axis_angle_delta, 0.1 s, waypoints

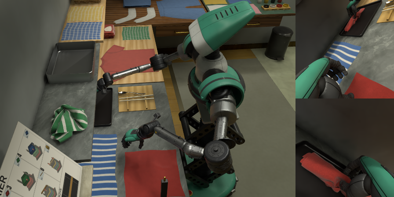R 722 -217 41, 21 7 -98, 98 -1 21, 0, tips 16 44 122, 21 59 125, 4 58 125, -13 54 121, -27 56 109. L 440 200 120, -1 -1 -100, -86 51 1, 45, tips 15 -17 124, 21 -77 125, 4 -77 125, -13 -77 122, -28 -80 109. Base. Camera 440 1080 1210, -6 -75 -66, -100 8 0

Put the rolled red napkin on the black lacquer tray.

right position: -0.4 0.0 -0.7; rotation: -0.57 0.80 -0.17 2.5; thumb: 0.0 0.8 -0.3; index: 0.0 -0.6 -0.3; middle: 0.0 -0.2 -0.1; ring: 0.0 0.0 0.0; little: 0.0 0.1 0.0
left position: 0.0 0.1 0.0; rotation: -0.66 0.60 0.45 0.3; gripper: 4.5; thumb: 0.0 0.0 0.0; index: 0.0 -0.1 0.0; middle: 0.0 0.0 0.0; ring: 0.0 0.0 0.0; little: 0.0 0.0 0.0
base: 0.1 0.0 0.0
